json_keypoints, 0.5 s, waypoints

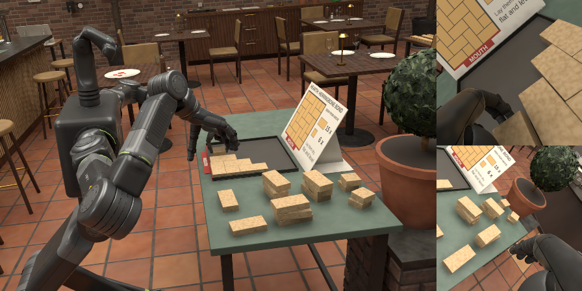R 331 -289 349, 0 0 -100, 94 35 0, 96, tips 15 -12 123, 21 106 124, 4 106 125, -13 107 122, -28 104 102. L 462 371 43, 0 0 -100, -100 9 0, 51, tips 16 -14 124, 24 -80 125, 6 -80 125, -10 -42 56, -22 -41 51. Base. Camera 198 -1231 783, 15 90 -41, 98 -19 -7
{"right": {"points": [330.5, -289.8, 469.4, 276.4, -309.5, 349.2, 385.2, -269.3, 349.6], "thumb": [14.9, -12.0, 123.1], "index": [21.1, 105.7, 124.2], "middle": [3.9, 106.3, 125.3], "ring": [-12.5, 106.7, 121.6], "little": [-28.2, 104.4, 102.2]}, "left": {"points": [462.0, 371.5, 163.3, 426.9, 374.5, 43.2, 497.5, 368.4, 43.3], "thumb": [15.5, -14.2, 124.2], "index": [23.9, -79.9, 125.1], "middle": [6.4, -80.0, 125.3], "ring": [-9.9, -42.4, 56.0], "little": [-21.8, -41.3, 50.7]}, "base": [0.0, 0.0, 0.000]}

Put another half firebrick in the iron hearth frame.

{"right": {"points": [330.6, -290.1, 469.4, 276.4, -309.6, 349.2, 385.2, -269.4, 349.6]}, "left": {"points": [461.4, 369.6, 147.5, 434.2, 371.2, 27.4, 490.0, 366.4, 27.7], "thumb": [18.1, -45.1, 116.5], "index": [22.5, -64.0, 122.4], "middle": [5.5, -65.0, 122.1], "ring": [-10.0, -42.6, 55.7], "little": [-21.4, -41.3, 50.7]}, "base": [0.0, -0.1, 0.000]}
